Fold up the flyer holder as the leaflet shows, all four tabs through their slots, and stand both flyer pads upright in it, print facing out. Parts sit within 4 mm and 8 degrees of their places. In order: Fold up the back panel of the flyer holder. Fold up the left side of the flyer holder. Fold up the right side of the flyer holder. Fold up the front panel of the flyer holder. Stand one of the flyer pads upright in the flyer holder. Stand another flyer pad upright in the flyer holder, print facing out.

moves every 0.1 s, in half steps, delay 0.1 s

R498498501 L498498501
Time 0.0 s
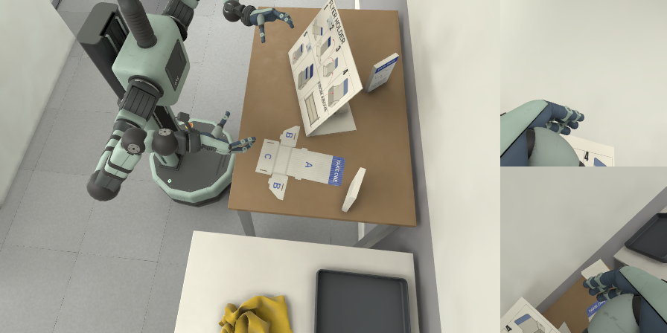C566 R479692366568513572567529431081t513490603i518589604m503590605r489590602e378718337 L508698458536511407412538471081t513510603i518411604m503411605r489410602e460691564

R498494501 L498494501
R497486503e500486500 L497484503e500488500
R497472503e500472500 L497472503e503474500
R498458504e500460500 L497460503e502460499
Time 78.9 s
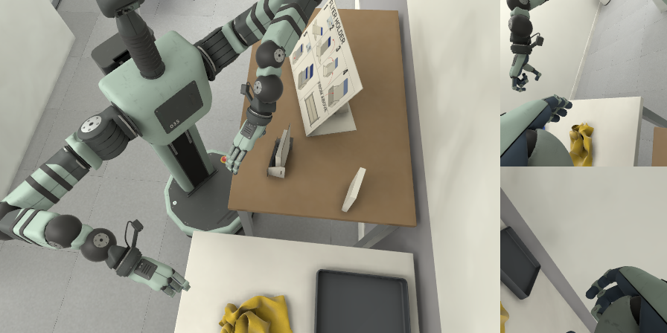C566 R443700266533588466585457471028t513512591i513568591m505537562r492534555e342683303 L484703353506599491567503574081t513531588i518390589m503390591r490389588e527646438

L555516496501496502500
L580522497501494502500
L595524496501492502500
L601526497504492502500
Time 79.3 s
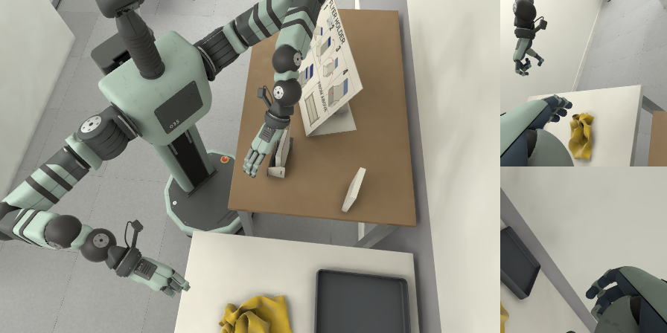C566 R443700266533588466585457471028t513512591i513568591m505537562r492534555e342683303 L498707352505600492565503576081t513531588i518390589m503390591r490389588e529650440

L601526497504492502500
L601526494501492502500
L600528492501492502500
L601526494503492500500
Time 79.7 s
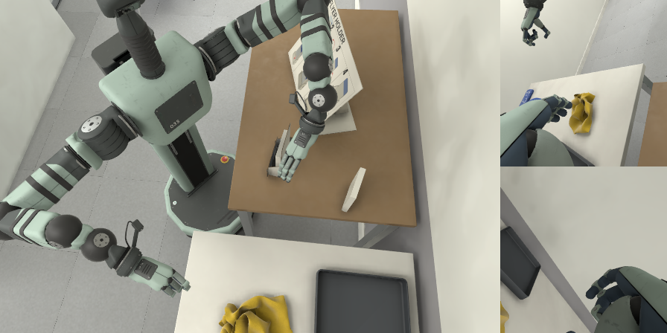C566 R443700266533588466585457471028t513512591i513568591m505537562r492534555e342683303 L520713350503600494560502580081t513531588i518390589m503390591r490389588e531654440

L601526494503492500500
L601526494502492499500
L601526494502492499500
L600526492503492500500
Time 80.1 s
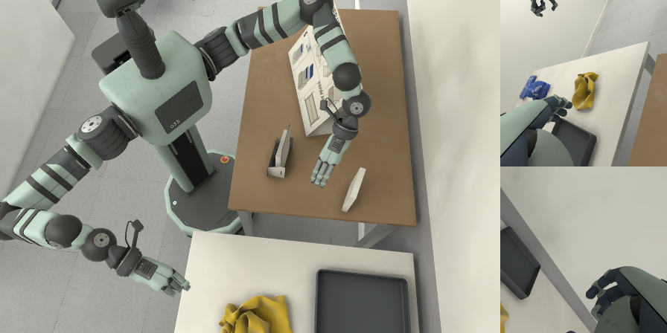C566 R443700266533588466585457471028t513512591i513568591m505537562r492534555e342683303 L542719348503600497555501583081t513531588i518390589m503390591r490389588e533656435

L595528493501492502500
L587532493501492502500
L565538496
L544542499502496499500
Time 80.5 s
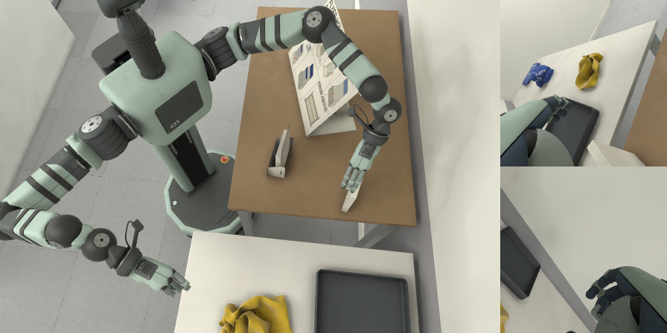C566 R443700266533588466585457471028t513512591i513568591m505537562r492534555e342683303 L562726347502600499550500586081t513531588i518390589m503390591r490389588e534661423

L523536501
L505526503
L498514504
hold
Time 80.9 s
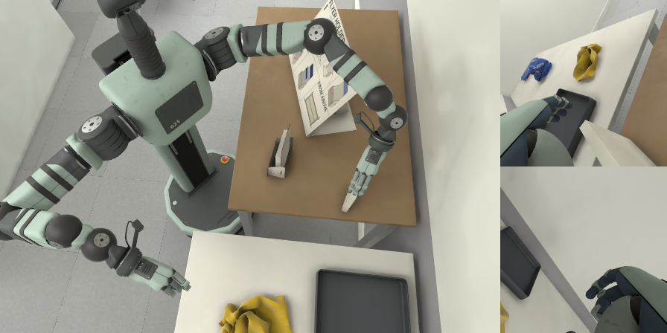C566 R443700266533588466585457471028t513512591i513568591m505537562r492534555e342683303 L566733346502600499549500587081t513531588i518390589m503390591r490389588e535666419

L498498501
hold
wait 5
L498504501
L497510500500502500500
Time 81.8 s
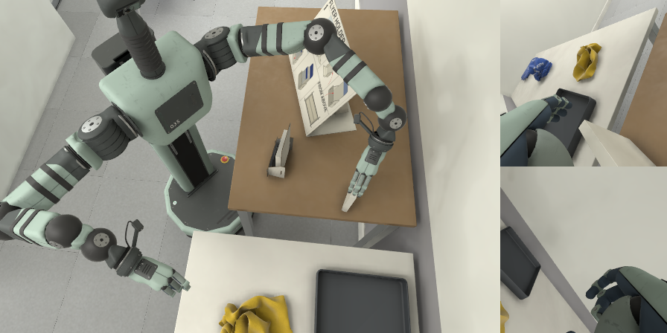C566 R443700266533588466585457471028t513512591i513568591m505537562r492534555e342683303 L566733346502600499549500587081t513531588i518390589m503390591r490389588e535666419

L497518497
L498524494500502500500
L498530494
L499530496499502498500
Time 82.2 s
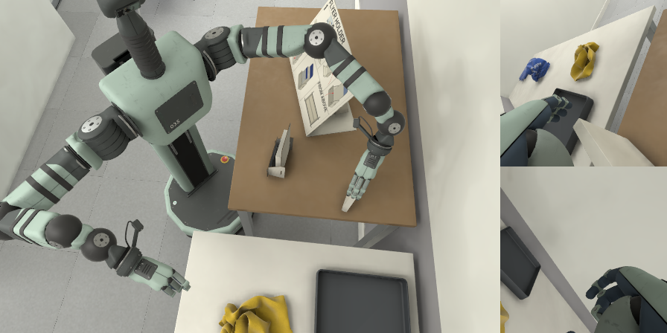C566 R443700266533588466585457471028t513512591i513568591m505537562r492534555e342683303 L566738345502600499551500586081t513531588i518390589m503390591r490389588e535668417

L500528500
L498522504
L498516504
L500510503
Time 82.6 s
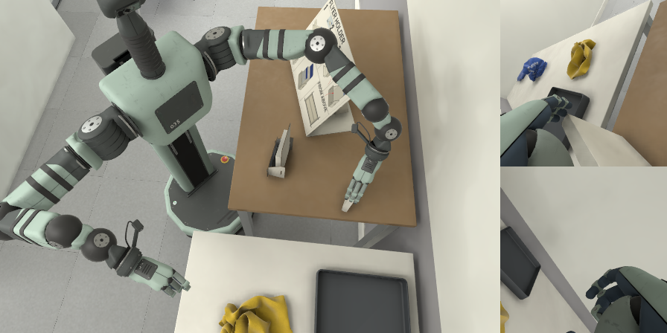C566 R443700266533588466585457471028t513512591i513568591m505537562r492534555e342683303 L566744345503600499551500586081t513531588i518390589m503390591r490389588e536672416

hold
hold
hold
Lt500497504i500503503m500503503r500504503
Lt500494507i500507506m500507506r500507506
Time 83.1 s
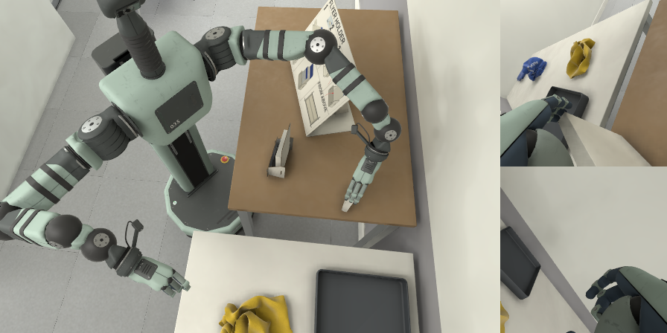C566 R443700266533588466585457471028t513512591i513568591m505537562r492534555e342683303 L566745344503600499551500586081t513531588i518390590m503390591r490389588e536673416

L498498501500500503500t500490509i500510508m500510508r500510508
Lt500490507i500511508m500511508r500511508
Li500512508m500504503r500512507
Lt500501500i500512507m500499498r500502501
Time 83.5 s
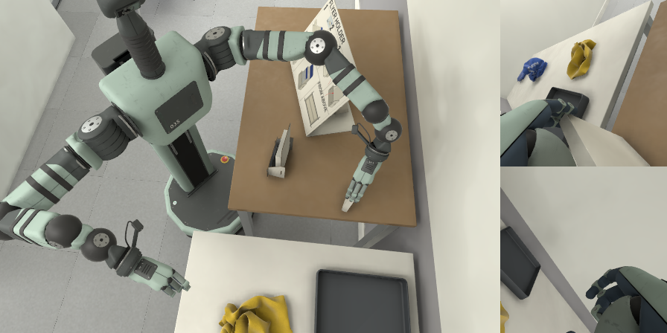C566 R443700266533588466585457471028t513512591i513568591m505537562r492534555e342683303 L566744344502600499551500586081t513523597i518401598m503397598r489400596e536673415

Lt499506495i500508504m500503500r500501500
Lt499500499i500502500m500507503r501500500
Lt500491504i499504500m500509504r501502501
Lt501484507i499506501m500509504r501502501
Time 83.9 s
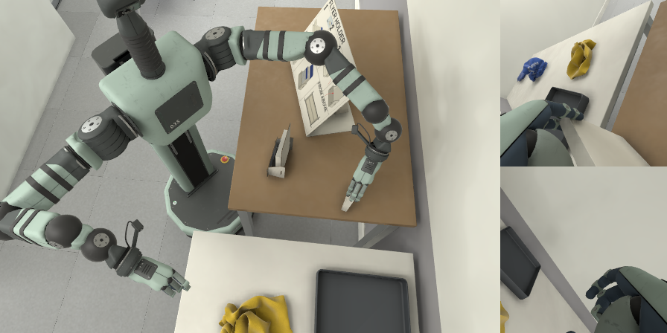C566 R443700266533588466585457471028t513512591i513568591m505537562r492534555e342683303 L566745344502600499551500586081t512524596i518410603m503399599r489403598e536673415

Lm500507502r500503501
Lt500486505i500509503m500513505r500503501
Lt499484505i500511504m500517506r500504501
Lt499485504m500518506r501503501
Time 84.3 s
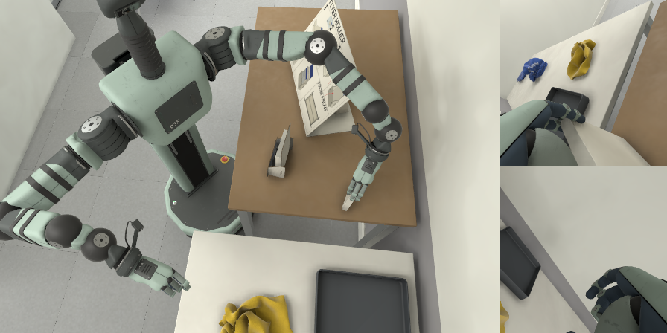C566 R443700266533588466585457471028t513512591i513568591m505537562r492534555e342683303 L566744344502600498551501586081t513515600i518417605m503401601r489405599e536673415

Lt499484504i499506502m501519505
Li499502500m501520504r501502501
Lt498486503
L498502501502500499500
